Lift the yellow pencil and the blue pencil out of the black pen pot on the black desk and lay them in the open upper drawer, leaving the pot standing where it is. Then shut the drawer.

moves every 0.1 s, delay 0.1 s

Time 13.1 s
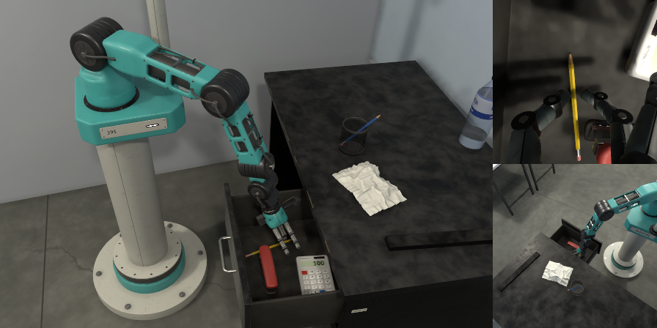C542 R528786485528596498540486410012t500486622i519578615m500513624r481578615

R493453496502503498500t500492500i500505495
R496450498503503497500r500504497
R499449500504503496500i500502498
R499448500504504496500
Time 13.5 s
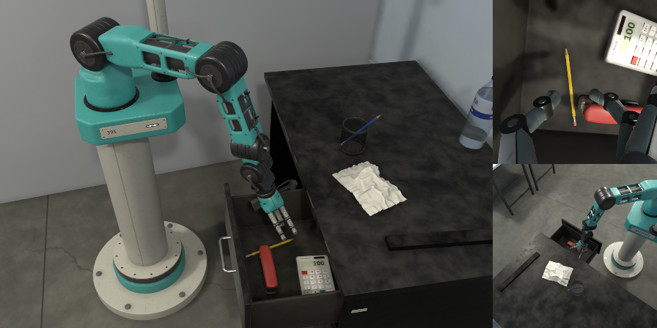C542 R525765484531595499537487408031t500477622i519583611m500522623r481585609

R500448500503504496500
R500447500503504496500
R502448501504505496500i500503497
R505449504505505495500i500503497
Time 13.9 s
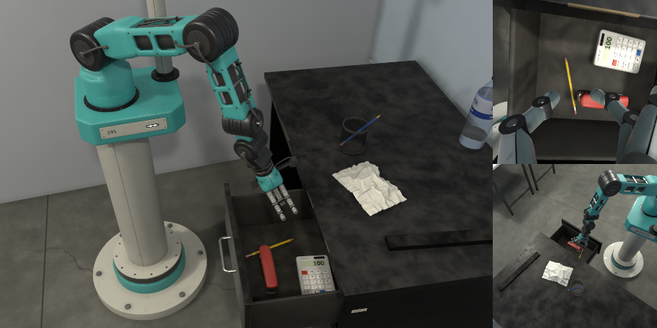C542 R525742484537593501531489405032t500476622i519584610m500523623r481586609

R510450509505505495500
R515453515504505495500
R521458520504505494500
R526464525505505494500
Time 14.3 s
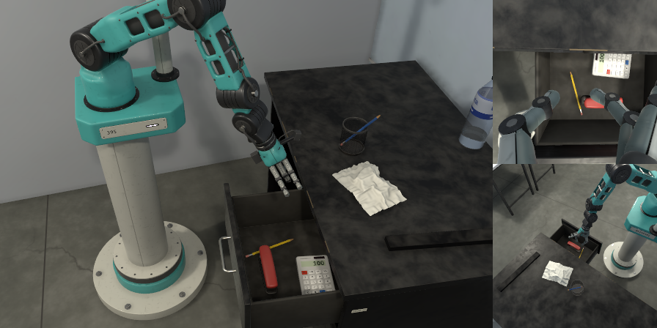C542 R529720488545589504522493403032t500476622i519584610m500523623r481586609

R531471529505505494500
R534477532505505494500
R536482534504505494500
R537487535504505495500
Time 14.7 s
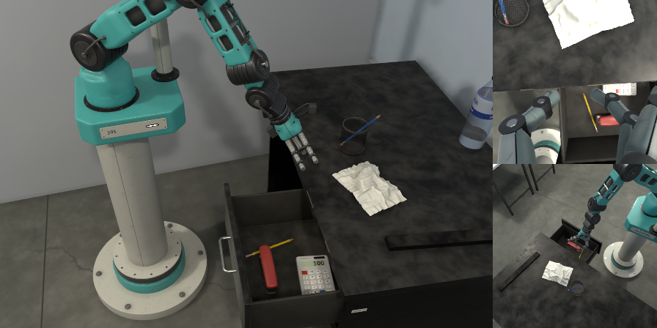C542 R541707498552585506515498401032t500476622i519584610m500523623r481586609

R537489536504505495500
R537489535504505494500
R537491534504505494500
R537494532504505495500
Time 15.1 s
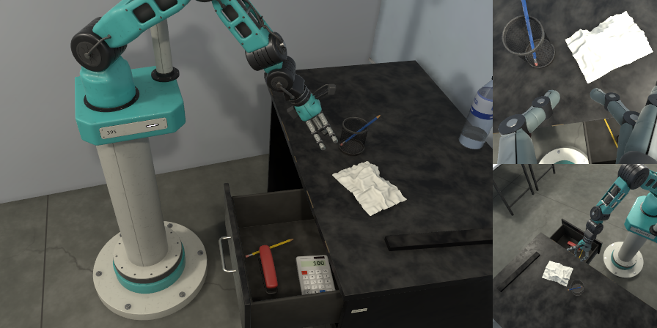C542 R559701516560580507506504400032t500476622i519584610m500523623r481586609

R535497530504504495500
R534500527503504495500
R533505524503504496500
R531509521503504496500
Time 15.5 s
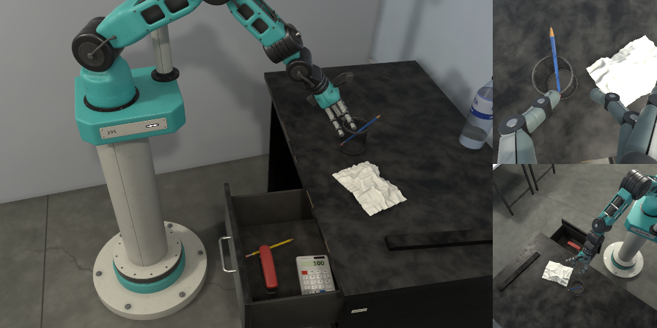C542 R575699529566575507500509400032t500476622i519584610m500523623r481586609

R526510516502503496500
R520509512501502497500
R513506508501501498500
R505503503
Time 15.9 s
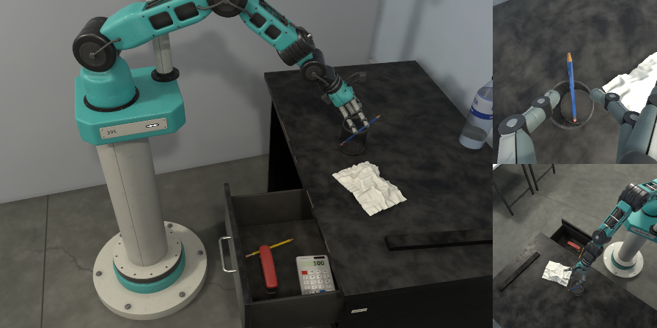C542 R587703536570571506496513401032t500476622i519584610m500523623r481586609

hold
hold
hold
R506505500t500503500i500502498m500497500
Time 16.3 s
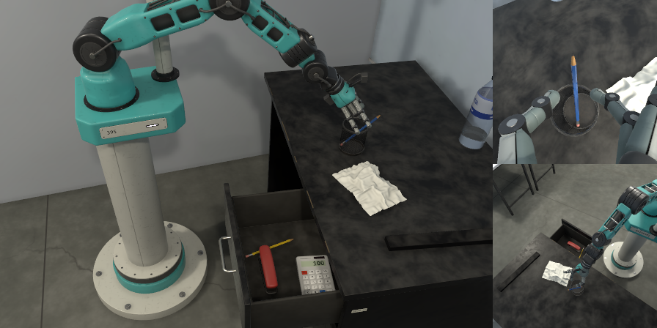C542 R588704537571571506496513401032t500476622i519584610m500523623r481586609

R512511501m500496499
R515514502t500503499i500499500m500496499r500498502
R516514502t500502500i500502498m500498500r500500499
R514514502t500502500m500497500r500499500
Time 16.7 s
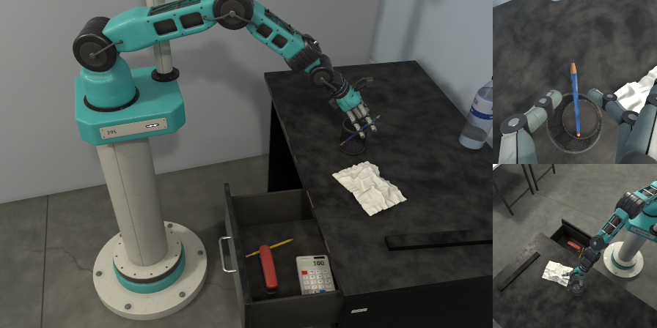C542 R593708537570571506496513401026t500478621i519582612m500520622r481585609

R511511501t500502500i500502498r500499501
R506506501t500501500i500504496m500499500r500502498
Ri500502498m500501500r500502498
Ri500505496m500502501r500503497
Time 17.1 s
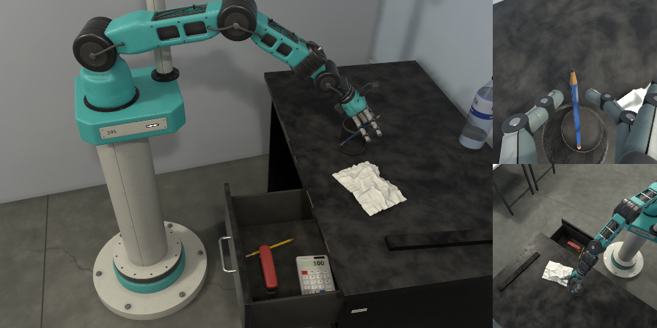C542 R597712538570571506496513401023t500480621i519582613m500518622r481583611

Rr500503497
R501500500t500501500m500499500
R503501500t500504500m500495500
R504503500
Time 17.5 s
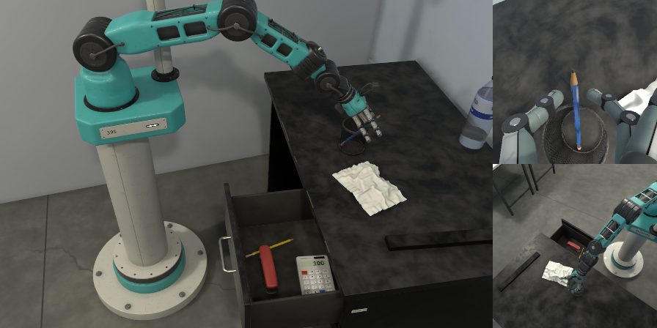C542 R598712538571571506496513401024t500480621i519585609m500519623r481583612

Rt500504500m500495500
Rt500504500m500495500
Rt500504500m500495500
Rt500504500m500495500
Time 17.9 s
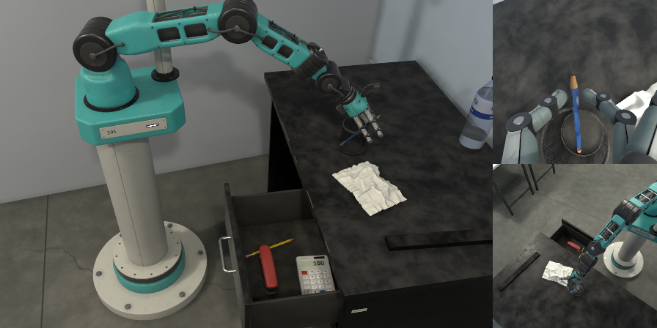C542 R598713538571571506496513401014t500484621i519586609m500513623r481583612

Rt500504500m500495500
Rt500504500m500495500
Rt500504500m500495500
Rt500504500m500495500
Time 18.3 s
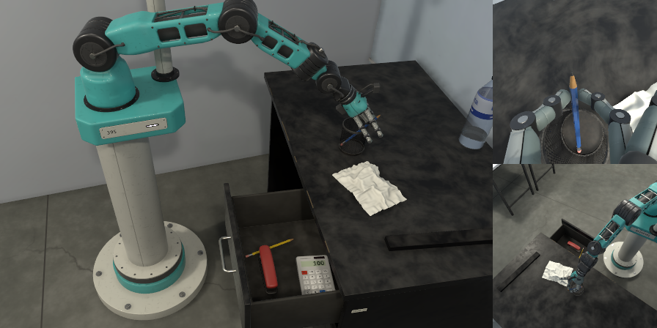C542 R598713538571571506496513401005t500488621i519586609m500508623r481583611

Rt500502499m500496498r500503497
Ri500498502m500495497r500501499
R501499500i500497502
R503491499i500497503m500496498r500499500
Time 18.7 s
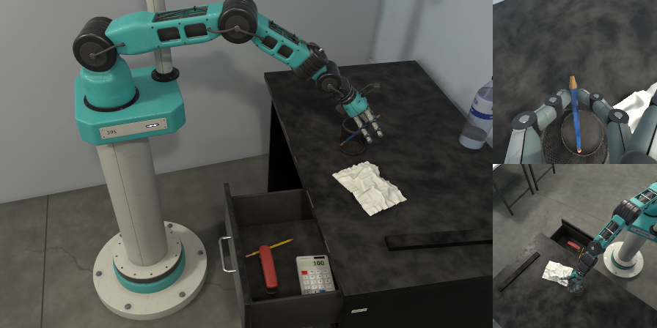C542 R598713538571571506496513401003t500489622i519585609m500507623r481582612

R505480498m500497499
R509469498i500496503
R511463498i500497502
R512460497
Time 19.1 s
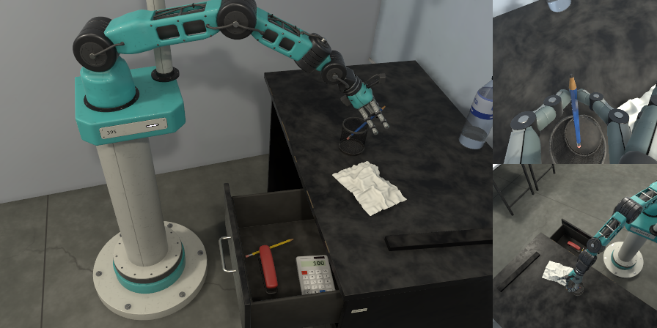C542 R601703537571571506496513401004t500488621i519581613m500507623r481578615

R510459495t500503499i500498501
R497463490500498502500
R483469483499496503500
R469478478497494503500
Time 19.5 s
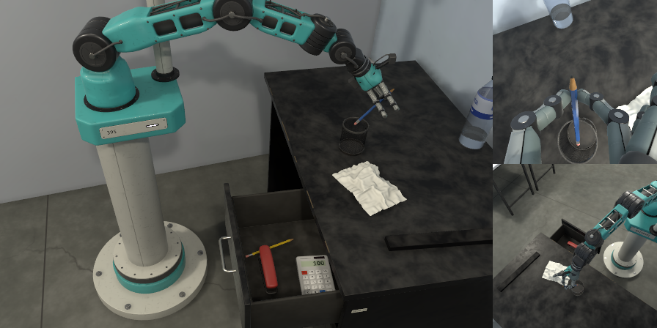C542 R603688535570571507497513401004t500489621i519579614m500507623r481578615

R459487475497493504500
R456494473497492505500
R455501473497492505500
R456508474497493505500
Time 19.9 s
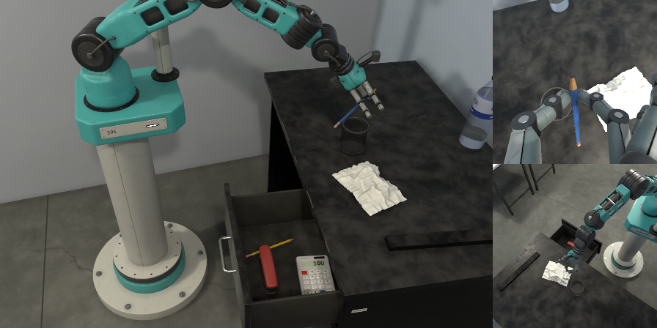C542 R585681523564576511508508401003t500489621i519578614m500507623r481578615

R457513474498493505500
R458519476498493504500
R460523476497494504500
R461526477498494504500
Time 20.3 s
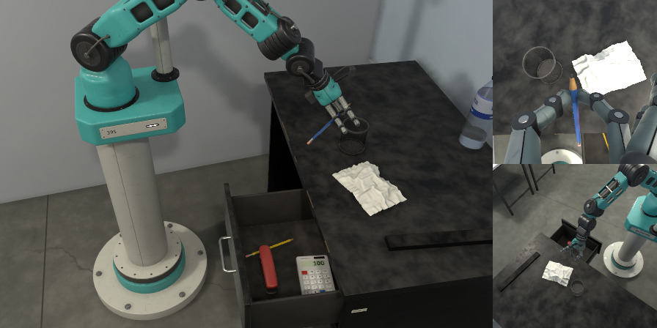C542 R565688512558580514518505402003t500489621i519578614m500507623r481578615

R461527477498494504500
R461527477498495503500
R462528477498495503500
R463531478498494504500
